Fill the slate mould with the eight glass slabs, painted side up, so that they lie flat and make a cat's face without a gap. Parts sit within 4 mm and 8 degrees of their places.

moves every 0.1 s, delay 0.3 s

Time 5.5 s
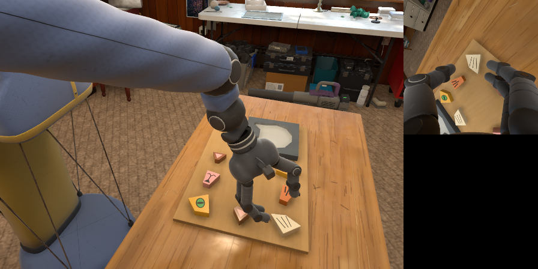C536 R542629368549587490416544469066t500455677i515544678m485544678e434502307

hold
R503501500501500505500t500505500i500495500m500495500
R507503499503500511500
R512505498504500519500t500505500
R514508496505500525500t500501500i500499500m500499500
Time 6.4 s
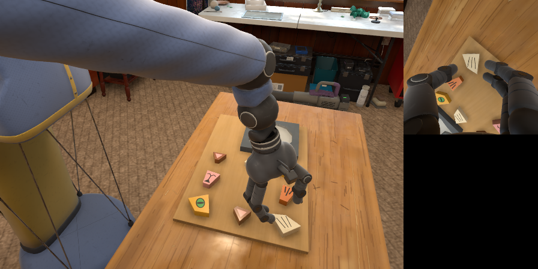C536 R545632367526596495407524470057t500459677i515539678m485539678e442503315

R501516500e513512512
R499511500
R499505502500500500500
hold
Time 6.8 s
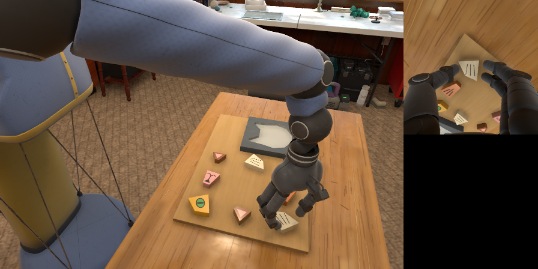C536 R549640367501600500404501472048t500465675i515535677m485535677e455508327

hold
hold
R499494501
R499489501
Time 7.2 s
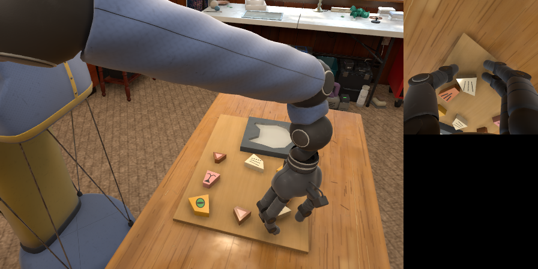C536 R549643367500600500404500471052t500462677i515537678m485537678e456510328

R499484501
R499482502
R499483506
R498487510
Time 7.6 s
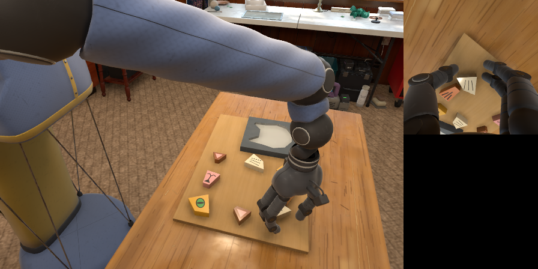C536 R549641367500600500404500471052t500462677i515537678m485537678e456509328

R496494517
R495499521
R496502522
R496503520
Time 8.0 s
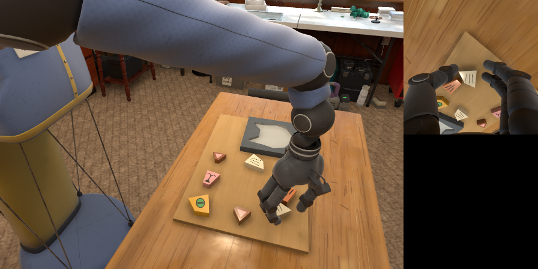C536 R549635368500600500404500471052t500462677i515537678m485537678e455506329

R497505514
R498507508
R499510503
R500512501
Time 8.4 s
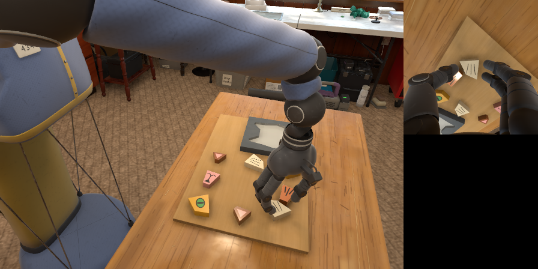C536 R548636376500600500404500471052t500462677i515537678m485537678e457506331

R500511501e504508503
R499508501
R499503501
R499500501
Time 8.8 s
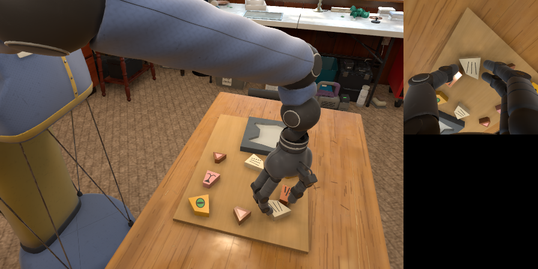C536 R547640378500600500404500471052t500462677i515537678m485537678e458509331

hold
hold
R499500501
R499502501
R500503501
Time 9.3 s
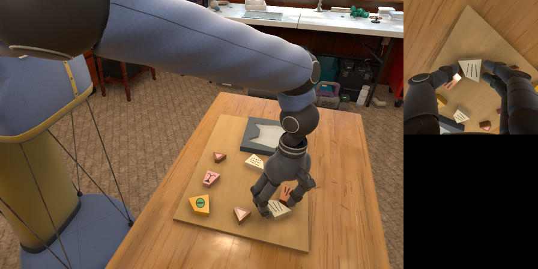C536 R547643378500600500404500471052t500462677i515537678m485537678e458510332

R500503501
R499503501
R499503501
R499503501
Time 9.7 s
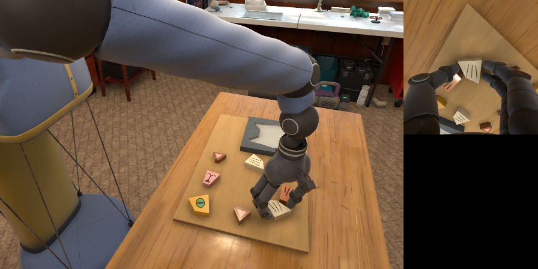C536 R547644378500600500404500471052t500462677i515537678m485537678e459511332

R500503501
R499498501
hold
R500499501
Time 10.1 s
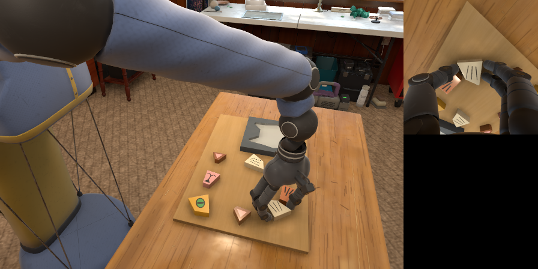C536 R547646378500600500404500472052t500462677i515536678m485536678e459512332

hold
hold
hold
Rt500502500i500498500m500498500
R499499502t500510500i500489500m500489500
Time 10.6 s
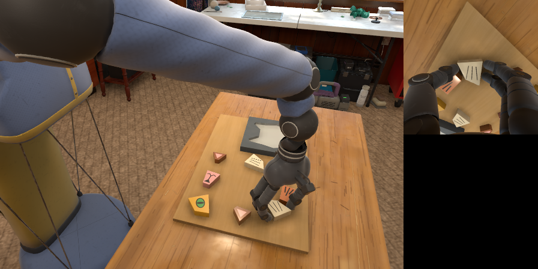C536 R547646378500600500404500472052t500462677i515537678m485537678e459512332

Rt500503499i500497499m500497499
Rt500506499i500495499m500495499
Rt500508497i500494498m500494498
R500498501t500510497i500493498
Rt500509498i500492499m500492499
Ri500492498
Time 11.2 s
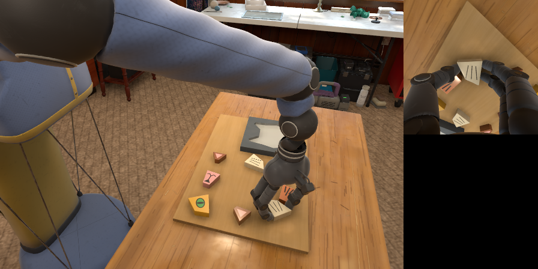C536 R547646379500600500404500471044t500466676i515533678m485532678e459512332

hold
Rm500493498
hold
hold
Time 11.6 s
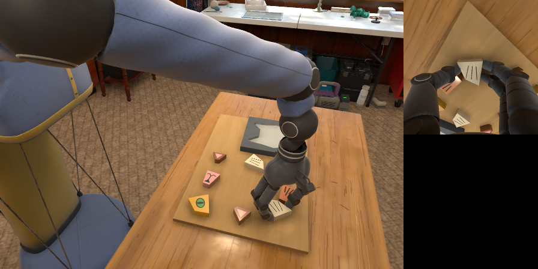C536 R547646379500600500404500471041t500468676i515532678m485531678e459512332

hold
hold
R499498500
hold
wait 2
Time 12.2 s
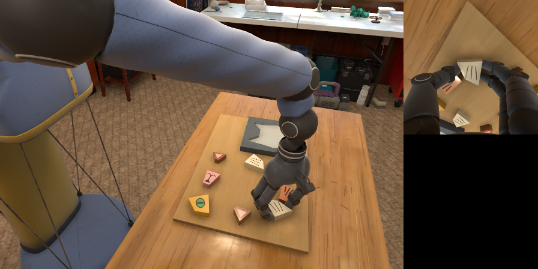C536 R547646379500600500404500471041t500467676i515531678m485531678e459512332

R499495501
R499491501
R499486502
R500483504
R502483512500502500500
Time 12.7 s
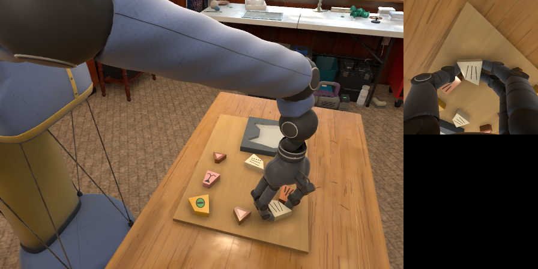C536 R547646378500600500404500471041t500467676i515531678m485531678e459512332

R505485523500504500500
R510489541499507500500
R514494556499509500500
R516498567500510500500e528509546
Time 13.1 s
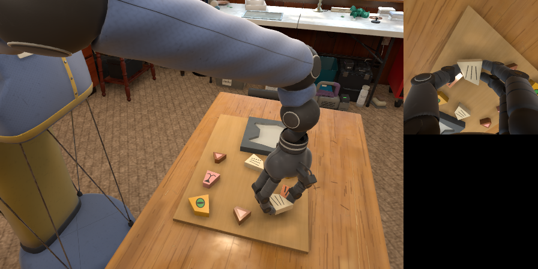C536 R548640380500600500404500472041t500467676i515531678m485531678e458508332

R516499569500511500500
R517497571500512499500
R517498571500512498500
R517499570500511497500
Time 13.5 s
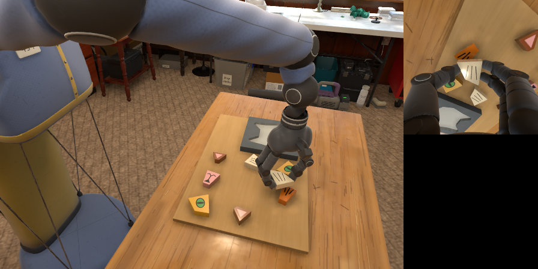C536 R553638401500600500401500484041t500467676i515531678m485531678e467510346

R517499571500511497500
R517499571500511497500e518512561
R516500569499511496500
R514500560499510496500
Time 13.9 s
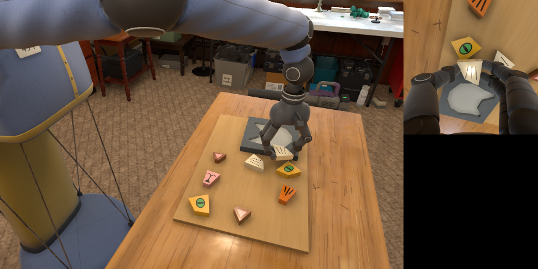C536 R560637427501600500400501499041t500467676i515531678m485531678e477515368

R511500548500508496500
R507500530500505496500
R502500516
R500499505
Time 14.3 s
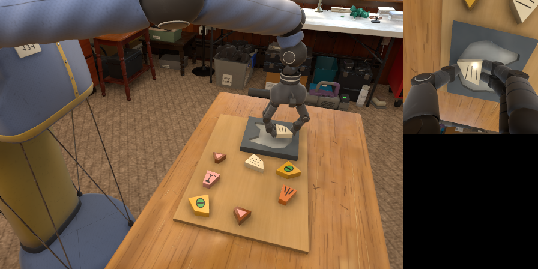C536 R568638458505600498402505517041t500467676i515531678m485531678e483519392

R500499502501500499500
hold
hold
hold
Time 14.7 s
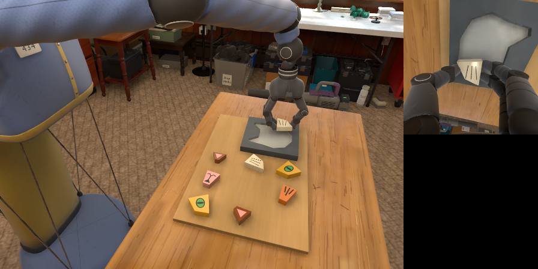C536 R570638467508600497403509521041t500467676i515531678m485531678e484521399

R499500500
R499503499500499500500
R499505499
R499505500
R499503501
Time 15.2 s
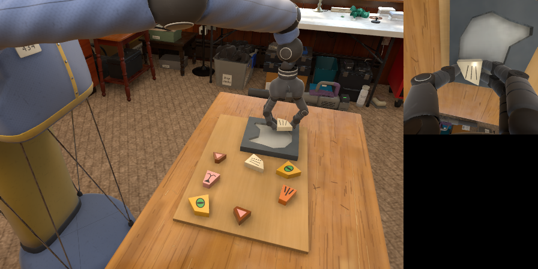C536 R570639467509600498403509522041t500467676i515531678m485531678e484521399

R500500501
R500499501
R500500501
hold
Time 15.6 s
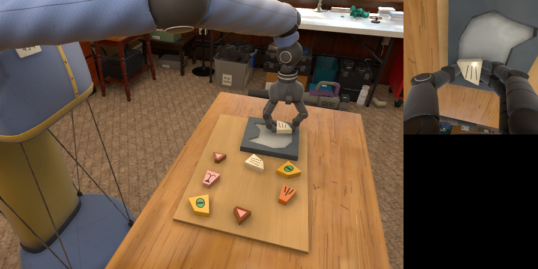C536 R570641467509600498403509521041t500467676i515531678m485531678e484523398

hold
hold
Rt500505499i500497499m500497499
Rt500501500i500500501m500499500
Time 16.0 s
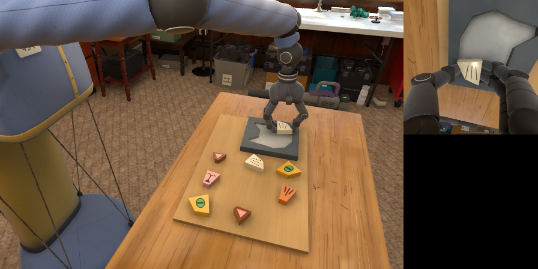C536 R570642467509600498403509521041t500467676i515531678m485531678e484523399

Rt500498500i500502500m500502500
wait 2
Rm500502500
R499496500
R499491500t500499500i500501500
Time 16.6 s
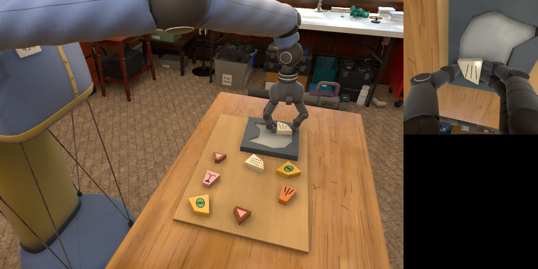C536 R570642467509600498403509521044t500466676i515533678m485532678e484523399

R498482500
R498475501500500499500
R493471498502504495500t500501500i500499500m500499500
R484473492504510491500t500505499i500497499m500497499
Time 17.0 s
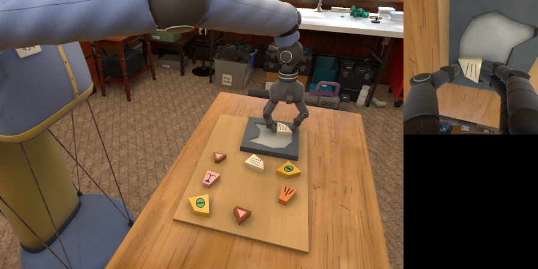C536 R570641467509600498403509521046t500465676i515533678m485534678e484522399

R474479484507517488500t500501500i500499500m500499500e486482438
R464488480510522487500t500504500i500497500m500496500e482483433
R458495479512525487500t500500501i500501501m500500501e480494431
R453497477515529489500e479508430
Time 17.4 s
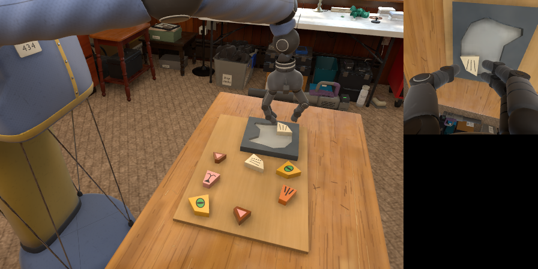C536 R569631466514599499404513525046t500465676i515534678m485534678e482516389

R449500474517532490500i500500501m500500501e477517431
R446501472518534492500i500499500m500499500e476519437
R443501471518535496500m500499500e476517445
R442501470519536499500e476515452
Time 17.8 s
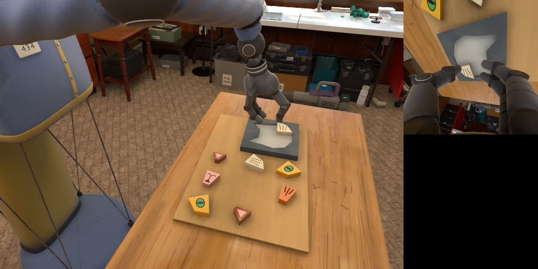C536 R552626457536593506425524562042t500468677i515532678m485532678e474511360

R441502470518537503500e477512458
R442505469517537506500e479510465
R449508473515533506500e482509472
R458510478512527505500
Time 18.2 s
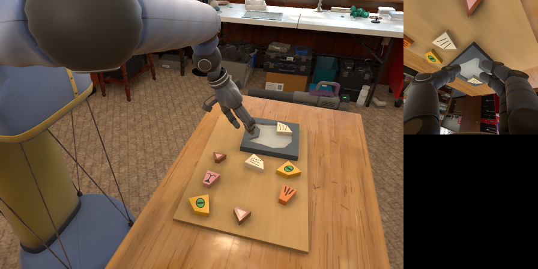C536 R529626444548587509468508594042t500467677i515532678m485531678e463517337

R473509486507518504500
R486506493503510503500
R495503498
hold
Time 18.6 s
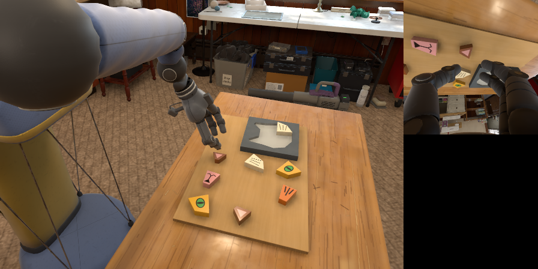C536 R507629432546588507515484598042t500467677i515532678m485531678e455521324

hold
R499499501500500500500
hold
R500499502500500501500
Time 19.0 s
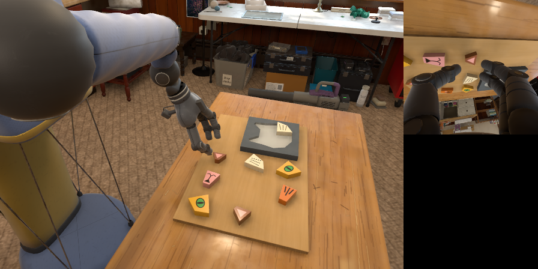C536 R503631430545589506524482595042t500467677i515532678m485531678e455522323

R503500502499500505500
R506502502498500510500
R511506503497500517500e510492515
R514509503497501522500e515480527
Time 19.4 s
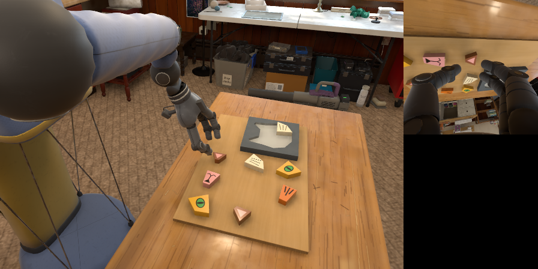C536 R504631430544590506524482595042t500467677i515532678m485531678e455522323

R515511504497501524500e518478533
R513513503497500522500e518481535
R509516502498500515500e515494527
R505517501499500508500e510507514
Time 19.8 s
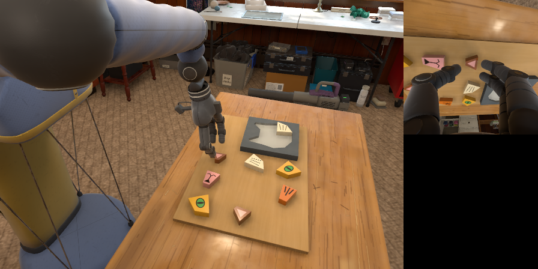C536 R508635431519598502528492596042t500467677i515532678m485531678e459517330

R501516501e506512505
R500511501
R499505501
hold
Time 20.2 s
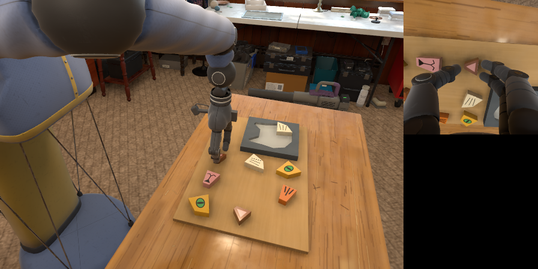C536 R511642431500600500528500596042t500467677i515532678m485531678e465514341

hold
hold
Rt500509500i500492500m500494500
Rt500511500i500489500
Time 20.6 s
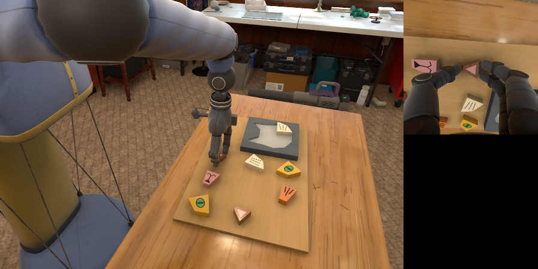C536 R511645431500600500528500596042t500467677i515532678m485531678e466516342

Rt500506500m500494500
Rt500500499i500500499m500498500
Rt500505498i500497499m500496499
Rt500510497i500495498m500494498
Rt500513496i500492497m500492497
Rt500511497i500492498
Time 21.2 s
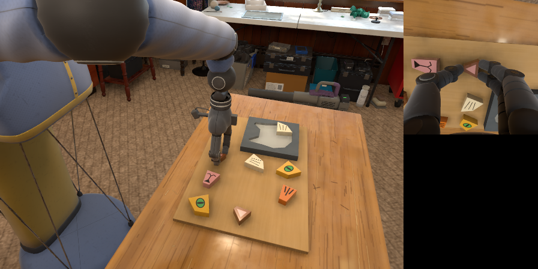C536 R511645431500600500528500596031t500472677i515526679m485527679e466516342

R500497501
R500493501i500492498
R499488501
R499483501
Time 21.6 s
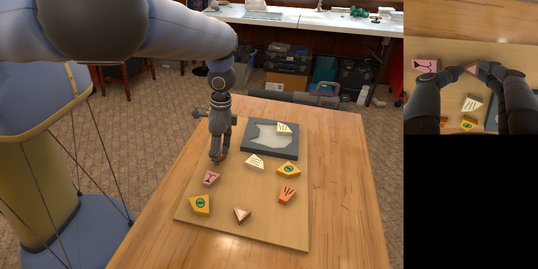C536 R511645431500600500528500596029t500474677i515526678m485526678e466516342

R501481503500495500500
R504481506500488500500
R507485510499477500500e503485513
R511491514499464500500e506484520
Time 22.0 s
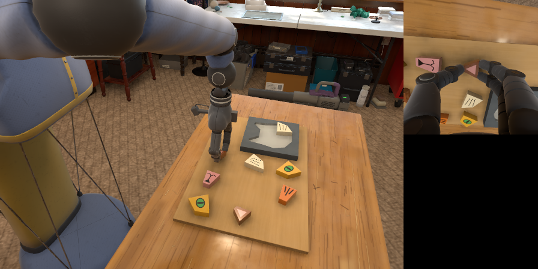C536 R511641431500600500528500596029t500474677i515526678m485526678e465514341

R514495517499455501500e508486524
R515498518500452500500e508488524
R516498518500451500500e508488525
R516498517500450500500e508487528
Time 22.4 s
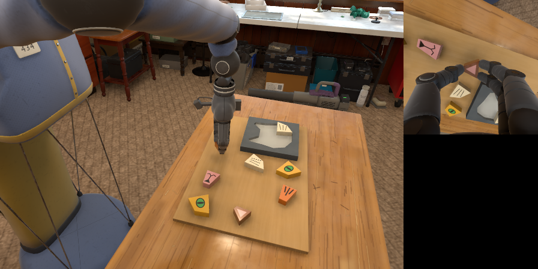C536 R514635434500600500496500600029t500474677i515526678m485526678e466507347

R515499519500450500500e507487528
R515499519500450499500e506486529
R516498519500449499500e506487530
R516498519500448500500e506488532
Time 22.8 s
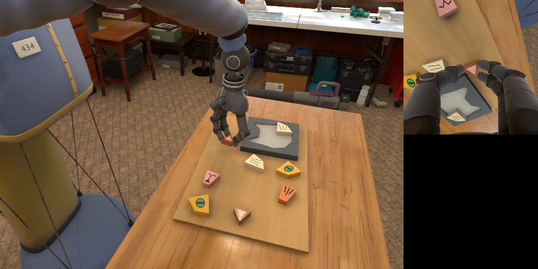C536 R521635442499600500432500573029t500474677i515526678m485526678e470501358

R516499518500448500500e505487533
R516499519500448500500e504486535
R516498519500448499500e503487535
R516498519500448499500e502487537
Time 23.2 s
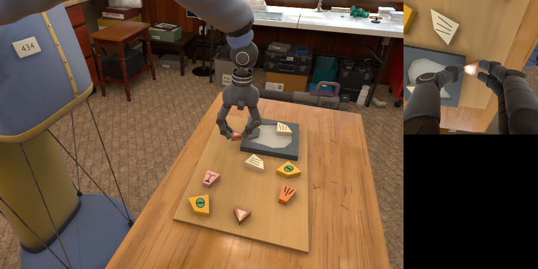C536 R527635448500600500401500517029t500474677i515526678m485526678e472494371

R516499519500447500500e501488539
R517498520501446500500e501490540
R517498520501446500500e500492539
R517498519502446501500e500494538
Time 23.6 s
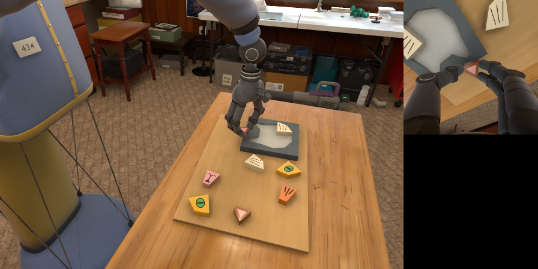C536 R535635457500600500422500437029t500474677i515526678m485526678e473488387

R517499519503446502500e500497538
R518499518505446502500e500500536
R517500518505447502500e501504534
R515500516505452501500e505512521
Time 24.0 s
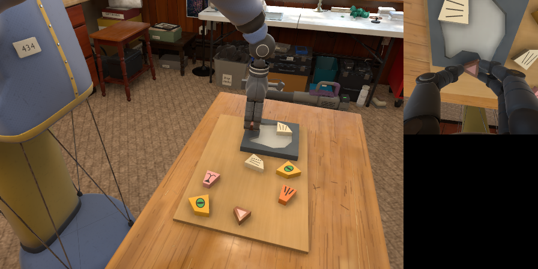C536 R541635464499600500480500402029t500474677i515526678m485526678e472483404

R512500514506460501500e509519506
R508501509505473501500e509520497
R504501505503486500500e506515496
R501499502501495500500e504510497
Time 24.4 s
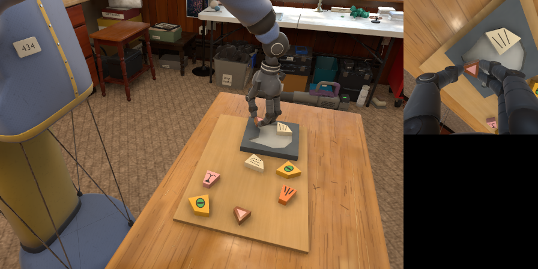C536 R549635472493600504554507416029t500474677i515526678m485526678e473484417

hold
hold
hold
hold
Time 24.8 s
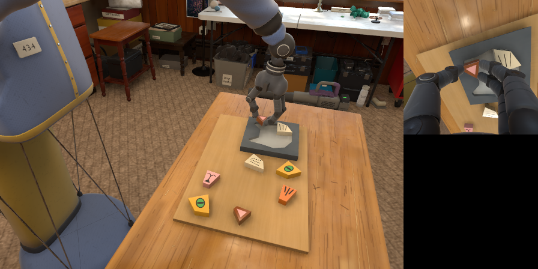C536 R552636475490599507579512440029t500474677i515526678m485526678e475489416

hold
R499499500
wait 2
R499499500
R499501501500499500500
R499503501
R499505501500499500500
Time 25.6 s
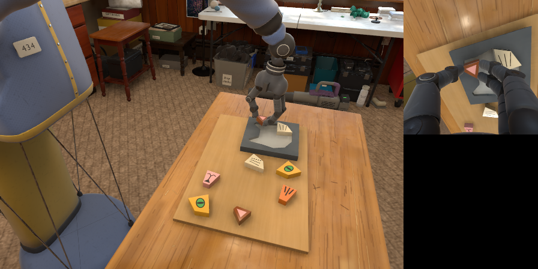C536 R552636475490599507579512440029t500474677i515526678m485526678e475489416

R499505501e504511497
R498504501e505512495
R499504501e504511496
R500505500e504511498
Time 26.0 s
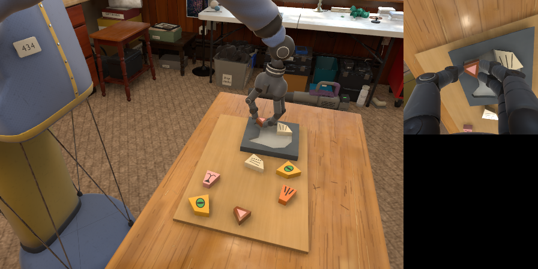C536 R552638475490599507580512441029t500474677i515526678m485526678e475490416

R499504501e504511498
R498501502e503509496
R497500502e503509496
R498501501e504511496
